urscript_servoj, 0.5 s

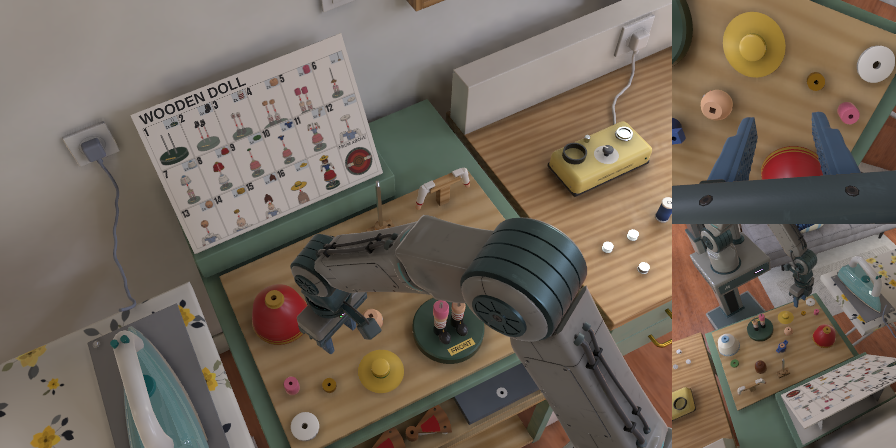R joints -15 27 2 107 -1 46 6, 521 136 160, -1 0 -100, -20 98 0, 45. Torso joints 493. Camera 71 355 1201, 50 -28 -82, -60 -79 -10
servoj([-0.2577, 0.4777, 0.0368, 1.8742, -0.0249, 0.8007, 0.1090])
rq_move(151)
set_torso([0.493])

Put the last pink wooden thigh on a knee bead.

servoj([-0.4464, 0.7154, -0.0148, 1.6821, 0.0155, 0.7460, 0.3750])
